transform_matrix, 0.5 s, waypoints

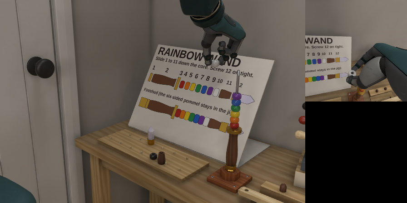R 625 -213 291, 43 27 -86, 53 -85 0, 7, tips 15 30 124, 16 61 126, 6 44 67. Camera -128 -325 434, 90 32 -31, 33 -94 0
matrix: 0.731 0.533 0.426 0.625 0.459 -0.846 0.271 -0.213 0.505 -0.003 -0.863 0.291; gripper: 0.007; thumb: 0.015 0.030 0.124; index: 0.016 0.061 0.126; middle: 0.006 0.044 0.067

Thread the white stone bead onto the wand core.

matrix: 0.769 0.459 0.445 0.604 0.399 -0.888 0.227 -0.267 0.499 0.003 -0.866 0.298; gripper: 0.000; thumb: 0.017 0.036 0.123; index: 0.016 0.056 0.124; middle: 0.006 0.044 0.068
